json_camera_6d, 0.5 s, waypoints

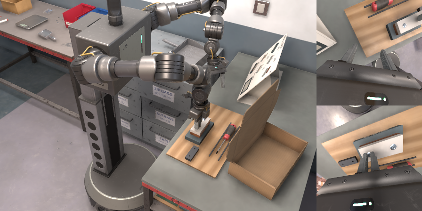R 187 94 1445, 0 75 66, 61 -52 60, 9. L 299 -96 1577, 15 94 30, -93 24 -27, 68. Base. Camera 1114, 0 -75 -66
{"right": {"position": [0.187, 0.094, 1.445], "rotation": [-0.791, -0.400, 0.463, 0.612, -0.521, 0.596], "gripper": 0.009}, "left": {"position": [0.299, -0.096, 1.577], "rotation": [0.324, 0.238, -0.916, -0.934, 0.236, -0.269], "gripper": 0.068}, "base": [0.000, 0.000, 0.000]}

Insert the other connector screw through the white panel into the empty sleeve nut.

{"right": {"position": [0.186, 0.095, 1.444], "rotation": [0.156, -0.648, 0.745, 0.988, 0.104, -0.116], "gripper": 0.007}, "left": {"position": [0.299, -0.095, 1.577], "rotation": [0.324, 0.238, -0.916, -0.934, 0.236, -0.269], "gripper": 0.068}, "base": [0.000, 0.000, 0.000]}
